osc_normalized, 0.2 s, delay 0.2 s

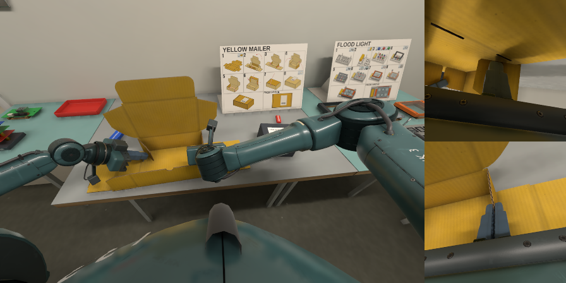R 472 52 856, 77 18 -61, 22 -98 -1, 3. L 448 270 825, 51 -53 -68, 73 69 1, 0. Base. Head 3 46. Camera 110 4 1261, 70 3 -72, 5 -100 0

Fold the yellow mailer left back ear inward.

[0.000, 0.000, 0.000, 0.000, 0.000, 0.000, 1.00, 0.057, -0.025, 0.005, -0.004, 0.006, 0.007, 0.99, 0.000, 0.000, 0.000, 0.000, 0.000]
